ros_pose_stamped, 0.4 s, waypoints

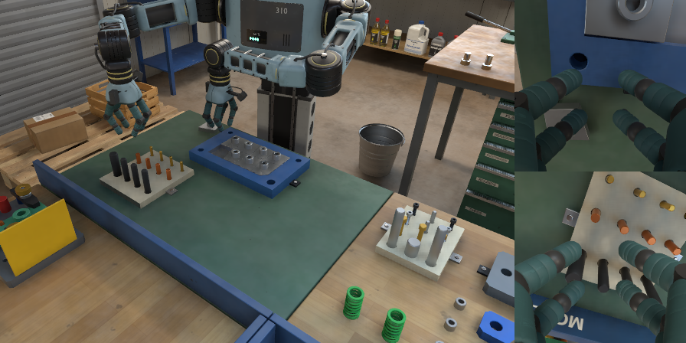R 541 -245 1023, 0 0 -100, -9 100 0, 28, tips 19 -22 131, 19 22 131, -19 21 131, -19 -21 131. L 304 -94 947, -1 -3 -100, 98 -21 0, 27, tips 18 21 131, 19 -22 132, -19 -19 130, -19 19 130. Base. Camera 1346 406 1570, -77 -28 -57, -35 94 1
right_pose: {position: {x: 0.5412, y: -0.2453, z: 1.0235}, orientation: {x: 0.046, y: -0.999, z: 0.000, w: 0.000}}
right_gripper: {position: 0.0275}
right_thumb: {thumb_x: 0.0186, thumb_y: -0.0218, thumb_z: 0.1306}
right_index: {index_x: 0.0186, index_y: 0.0220, index_z: 0.1310}
right_middle: {middle_x: -0.0186, middle_y: 0.0214, middle_z: 0.1309}
right_ring: {ring_x: -0.0186, ring_y: -0.0213, ring_z: 0.1306}
left_pose: {position: {x: 0.3036, y: -0.0937, z: 0.9474}, orientation: {x: 0.778, y: 0.628, z: -0.013, w: 0.010}}
left_gripper: {position: 0.0269}
left_thumb: {thumb_x: 0.0185, thumb_y: 0.0214, thumb_z: 0.1309}
left_index: {index_x: 0.0186, index_y: -0.0217, index_z: 0.1315}
left_middle: {middle_x: -0.0186, middle_y: -0.0188, middle_z: 0.1300}
left_ring: {ring_x: -0.0186, ring_y: 0.0188, ring_z: 0.1300}
base: {forward: 0.0000, left: 0.0000, turn_left: 0.000}

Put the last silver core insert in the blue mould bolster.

right_pose: {position: {x: 0.5409, y: -0.2464, z: 1.0235}, orientation: {x: 0.046, y: -0.999, z: 0.000, w: 0.000}}
right_gripper: {position: 0.0269}
right_index: {index_x: 0.0186, index_y: 0.0218, index_z: 0.1308}
right_middle: {middle_x: -0.0186, middle_y: 0.0211, middle_z: 0.1309}
right_ring: {ring_x: -0.0186, ring_y: -0.0208, ring_z: 0.1307}
left_pose: {position: {x: 0.2396, y: -0.1714, z: 0.9317}, orientation: {x: 0.857, y: 0.515, z: -0.003, w: -0.001}}
left_gripper: {position: 0.0275}
left_thumb: {thumb_x: 0.0185, thumb_y: 0.0212, thumb_z: 0.1309}
left_index: {index_x: 0.0186, index_y: -0.0216, index_z: 0.1315}
left_middle: {middle_x: -0.0186, middle_y: -0.0211, middle_z: 0.1310}
left_ring: {ring_x: -0.0186, ring_y: 0.0215, ring_z: 0.1310}
base: {forward: 0.0001, left: 0.0000, turn_left: 0.000}
